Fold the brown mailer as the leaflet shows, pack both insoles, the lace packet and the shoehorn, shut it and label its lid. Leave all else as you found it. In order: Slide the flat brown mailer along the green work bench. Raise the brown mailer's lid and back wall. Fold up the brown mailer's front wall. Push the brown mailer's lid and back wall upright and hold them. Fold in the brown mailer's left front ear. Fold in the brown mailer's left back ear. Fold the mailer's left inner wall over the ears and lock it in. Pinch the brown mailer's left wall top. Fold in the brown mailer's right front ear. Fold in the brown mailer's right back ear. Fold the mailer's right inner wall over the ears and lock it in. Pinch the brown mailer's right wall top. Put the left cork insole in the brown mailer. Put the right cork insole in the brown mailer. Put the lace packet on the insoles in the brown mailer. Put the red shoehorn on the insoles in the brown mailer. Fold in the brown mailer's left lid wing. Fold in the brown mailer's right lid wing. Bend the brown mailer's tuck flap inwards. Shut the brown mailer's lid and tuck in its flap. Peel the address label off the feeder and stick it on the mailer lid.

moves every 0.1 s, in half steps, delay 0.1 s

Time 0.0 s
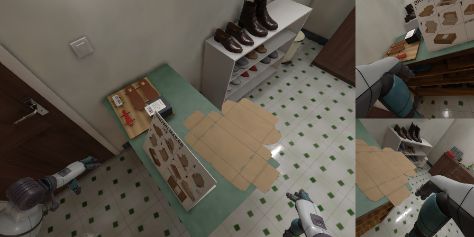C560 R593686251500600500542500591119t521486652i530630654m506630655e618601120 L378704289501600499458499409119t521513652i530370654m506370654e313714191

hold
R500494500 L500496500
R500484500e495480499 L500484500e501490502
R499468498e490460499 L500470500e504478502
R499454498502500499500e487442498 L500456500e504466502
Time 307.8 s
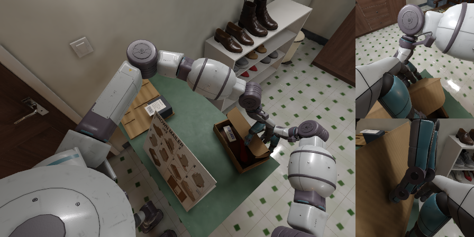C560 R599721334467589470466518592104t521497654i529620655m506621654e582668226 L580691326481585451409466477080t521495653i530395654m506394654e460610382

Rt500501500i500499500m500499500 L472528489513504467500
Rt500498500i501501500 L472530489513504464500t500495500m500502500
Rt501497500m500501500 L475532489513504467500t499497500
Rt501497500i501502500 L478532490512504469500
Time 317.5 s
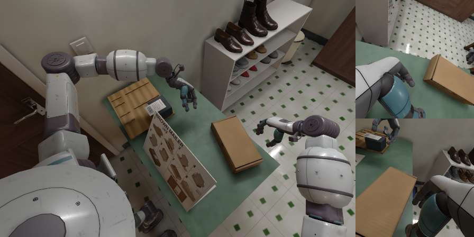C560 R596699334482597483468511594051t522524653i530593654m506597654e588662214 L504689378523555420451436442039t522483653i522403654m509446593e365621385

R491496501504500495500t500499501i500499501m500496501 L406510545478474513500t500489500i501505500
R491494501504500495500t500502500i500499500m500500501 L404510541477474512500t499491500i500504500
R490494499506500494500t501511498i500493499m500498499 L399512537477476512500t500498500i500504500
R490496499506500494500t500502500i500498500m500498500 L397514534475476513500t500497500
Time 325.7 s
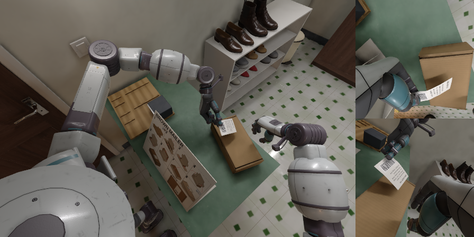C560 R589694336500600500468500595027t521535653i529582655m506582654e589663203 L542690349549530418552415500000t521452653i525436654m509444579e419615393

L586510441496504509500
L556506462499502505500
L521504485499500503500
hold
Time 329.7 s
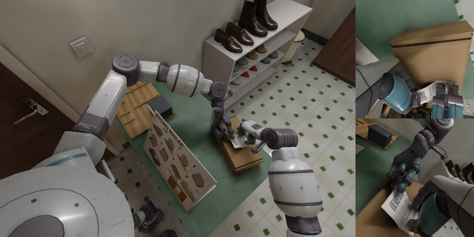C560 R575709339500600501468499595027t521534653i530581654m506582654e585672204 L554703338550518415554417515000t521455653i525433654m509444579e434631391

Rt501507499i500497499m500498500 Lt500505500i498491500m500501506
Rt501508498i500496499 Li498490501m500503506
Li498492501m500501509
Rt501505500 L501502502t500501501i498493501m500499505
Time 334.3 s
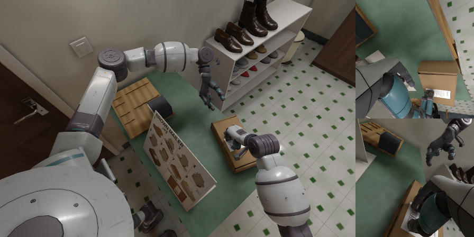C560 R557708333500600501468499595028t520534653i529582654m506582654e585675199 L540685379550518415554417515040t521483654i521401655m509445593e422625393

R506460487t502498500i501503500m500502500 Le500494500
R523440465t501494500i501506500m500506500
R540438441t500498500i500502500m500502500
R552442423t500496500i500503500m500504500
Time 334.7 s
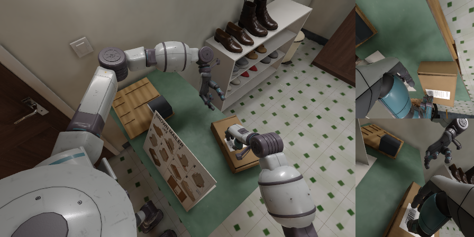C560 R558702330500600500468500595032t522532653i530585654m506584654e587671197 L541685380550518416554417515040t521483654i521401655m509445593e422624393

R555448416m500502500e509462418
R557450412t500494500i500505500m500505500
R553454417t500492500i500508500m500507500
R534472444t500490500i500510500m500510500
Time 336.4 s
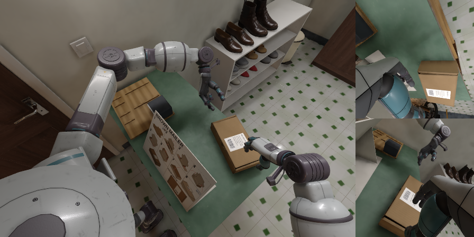C560 R573687306500600500468500595061t522517653i530599655m506599654e589662174 L540685379550518416554417515040t521483654i521401655m509445593e421624393

R473530516
R454550528t500502500i500498500m500498500
R445560533t500504500i500498500m500499500
R448556534t500500501i500499500
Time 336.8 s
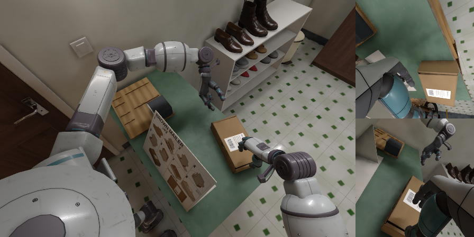C560 R567693310500600500468500595059t522519653i530597655m506598654e588665176 L540685379550518415554417515040t521483654i521401655m509445593e421624393

R452556529t500502500i500498500e494526525
R461548524t500499500i500499500m500499500
R477540512t500501500
R490532506
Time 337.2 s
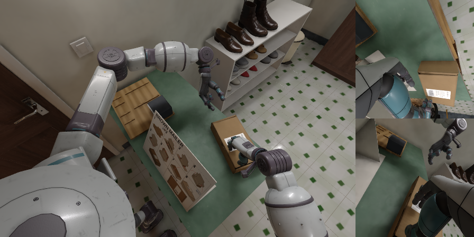C560 R558704315500600499468501595056t522520653i530596655m506597654e587670182 L540685379550518415554417515040t521483654i521401655m509445593e421624393

R498528501
R500526500
R500526500
R502532499t500499500i500501500
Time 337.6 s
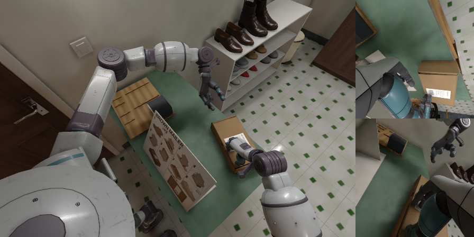C560 R557708316500600500468500595055t522520653i530595654m506597654e586673182 L540685379550518415554417515040t521483654i521401655m509445593e421624393

R502532499
hold
hold
Ri500502501
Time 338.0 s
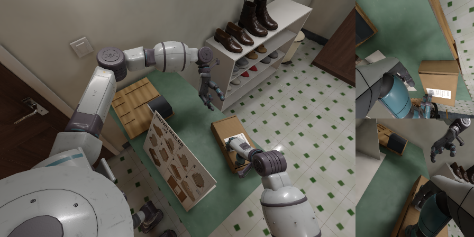C560 R557708316500600500468500595056t522519653i530595654m506597654e585673182 L540685379550518416554417515040t521483654i521401655m509445593e421624393

hold
R501536497
R501540497t500501500i500503501
R502542496
hold
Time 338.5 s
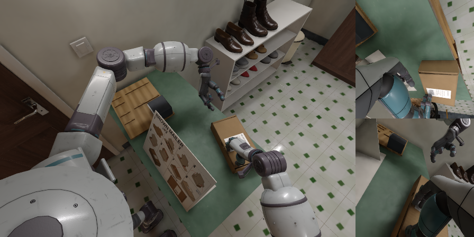C560 R557708316500600501468499595056t521519653i529595654m506597654e585674182 L540684378550518416554417515040t521483654i521401655m509445593e421624393

Rt500501501i501504501
R502542499
hold
R502534499
R502514499
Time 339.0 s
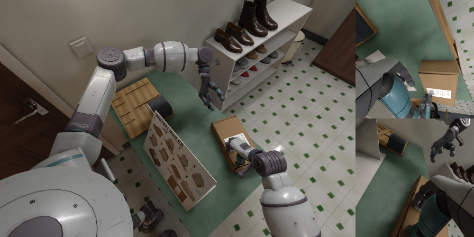C560 R557708316500600500468500595056t521520653i530595654m506597654e585674182 L540684378550518416554417515040t521483654i521401655m509445593e421624393

R502492496t500499500i501505501
R507470491i501505501
R514448485t500497500i501506501m500502500
R527434472t500495500i500503500m500505501e512460477
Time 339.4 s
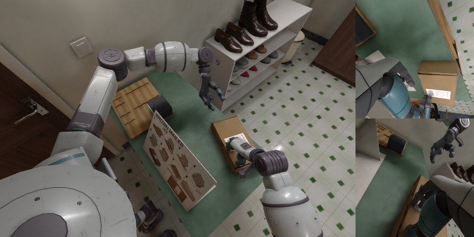C560 R558706315499600500468500595058t521520653i531599655m506597654e586673182 L541685379550518415554417515040t521483654i521401655m509445593e421624393

R537432461t500497500i499499499m500503500e512456465
R548434455t500495500i499502499m500505500
R549436454t500497500i499501500m500503500
R549434454t500494500i500505500m500505500
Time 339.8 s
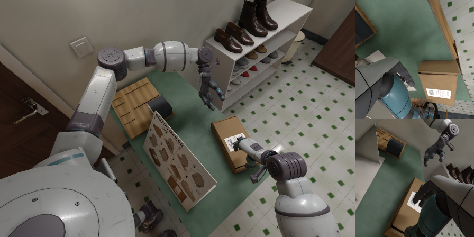C560 R565692308500600500468500595065t521515654i530601655m506601654e588665176 L540685379550518415554417515040t521483654i521401655m509445593e421624393

R541444459t500493500i500507500m500507500
R523466477t500492500i500508500m500508500
hold
hold
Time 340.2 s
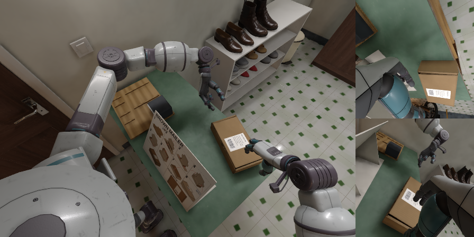C560 R573681300500600500468500595081t521507654i530609655m506609654e589659169 L540685379550518415554417515040t521483654i521401655m509445593e421624393

hold
hold
hold
hold
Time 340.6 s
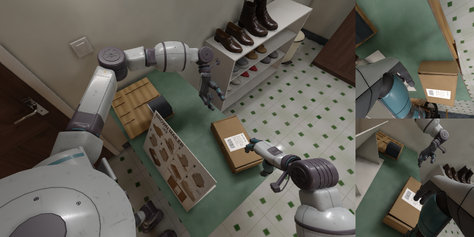C560 R573682301500600500468500595086t521505654i530611655m506611654e589659169 L540685379550518415554417515040t521483654i521401655m509445593e421624393

R499500503
hold
hold
hold
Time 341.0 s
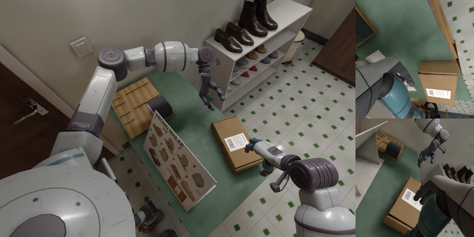C560 R573681301500600500468500595086t521505654i530611655m506611654e589659170 L540685379550518415554417515040t521483654i521401655m509445593e421624393

hold
hold
hold
hold
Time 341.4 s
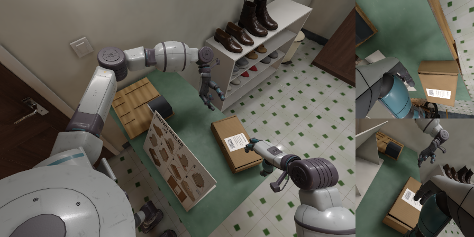C560 R573681301500600500468500595086t521505654i530611655m506611654e589659170 L540685379550518415554417515040t521483654i521401655m509445593e421624393

hold
hold
hold
hold
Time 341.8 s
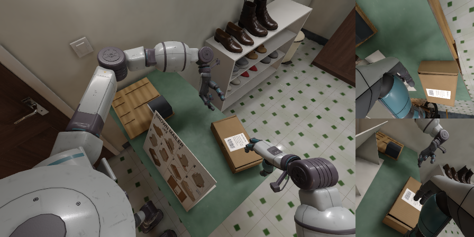C560 R573681301500600500468500595086t521505654i530611655m506611654e589659170 L540685379550518415554417515040t521483654i521401655m509445593e421624393

done
